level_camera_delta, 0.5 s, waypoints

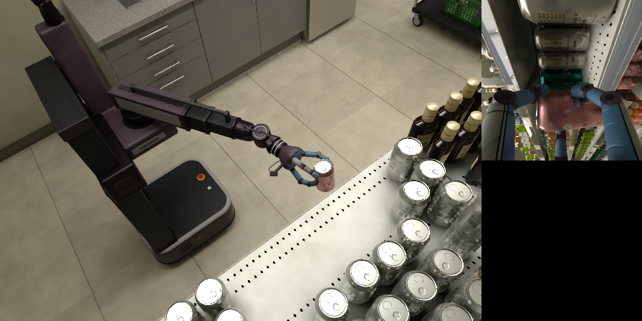R 124 1020 634, 72 8 -69, 30 86 40, 62, tips 0 -31 145, 22 13 144, -52 29 146. Camera 2094, -10 81 57, 99 13 0

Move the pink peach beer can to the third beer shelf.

R500629501499500498485t499506498i486504496m530481494
